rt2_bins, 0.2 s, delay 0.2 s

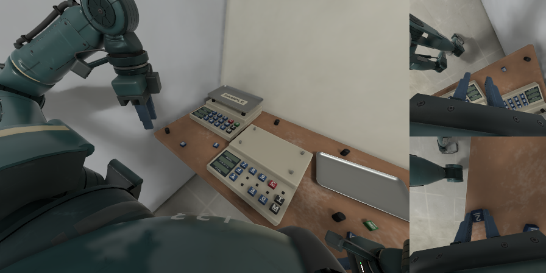R 285 -233 15, 0 0 -100, 98 19 0, 24. L 259 320 279, -1 -1 -100, 80 60 -2, 32. Base. Camera 98 45 495, 60 39 -70, 55 -84 0

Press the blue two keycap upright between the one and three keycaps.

0 128 128 132 128 128 128 232 128 128 128 128 128 128 182 128 128 128
